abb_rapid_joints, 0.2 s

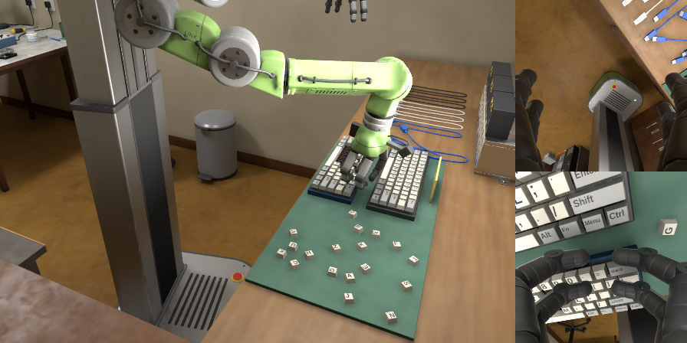R joints -12 -1 53 36 148 113 -86, 502 -85 851, -10 6 -99, -48 -88 -1, 19, tips 18 -18 131, 18 18 130, -18 18 130, -18 -18 130. L joints 39 -5 94 29 107 163 -168, 424 476 1116, 0 0 -100, 56 -83 0, 126, tips 18 74 147, 18 -74 147, -18 -74 147, -18 74 147. Torso joints 805. Base. Camera 429 -938 1378, -17 84 -52, 98 20 0
T_ROB_R: MoveAbsJ [-12.2,-1.4,53.3,36.1,147.5,113.1,-86.4], vmax, fine, tool0;
T_ROB_R: g_MoveTo 19.4;
T_ROB_R: Set_thumb [18.4,-17.6,130.8];
T_ROB_R: Set_index [18.4,17.8,130.4];
T_ROB_R: Set_middle [-18.4,17.7,130.4];
T_ROB_R: Set_ring [-18.4,-17.5,130.4];
T_ROB_L: MoveAbsJ [39.1,-5.3,94.3,29.0,107.0,162.8,-167.8], vmax, fine, tool0;
T_ROB_L: g_MoveTo 126.1;
T_ROB_L: Set_thumb [18.4,74.0,146.6];
T_ROB_L: Set_index [18.4,-74.1,146.5];
T_ROB_L: Set_middle [-18.4,-74.1,146.5];
T_ROB_L: Set_ring [-18.4,74.1,146.5];
Set_torso [805.2];
Set_base [0.0,0.0,0.0];

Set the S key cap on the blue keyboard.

T_ROB_R: MoveAbsJ [-5.8,-0.6,52.4,35.9,146.9,112.1,-87.2], vmax, fine, tool0;
T_ROB_R: g_MoveTo 19.1;
T_ROB_R: Set_thumb [18.4,-17.5,130.8];
T_ROB_R: Set_index [18.4,17.9,130.3];
T_ROB_R: Set_middle [-18.4,17.9,130.3];
T_ROB_R: Set_ring [-18.4,-17.2,130.4];
Set_base [-0.1,0.1,0.0];
